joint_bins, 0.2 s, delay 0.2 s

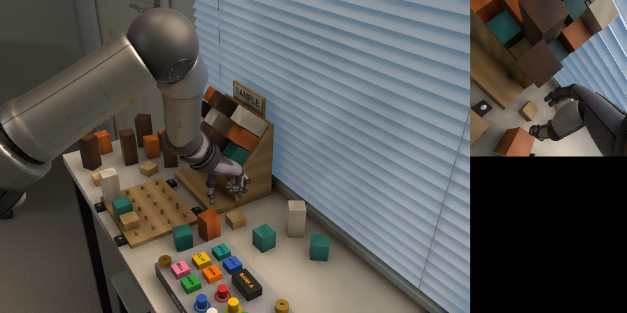R joints 125 15 29 114 53 40 -59, 501 -56 808, -1 0 -100, 100 -6 -1, 49, tips 13 8 105, 20 70 105, 5 70 105, -9 34 55. Torso joints 707. Base. Camera 73 -740 1390, 47 71 -51, 83 -55 0

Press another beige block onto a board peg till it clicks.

120 128 128 123 122 128 131 156 128 128 128 128 128 128 128 128 128 128 128 128 128 128 128 128
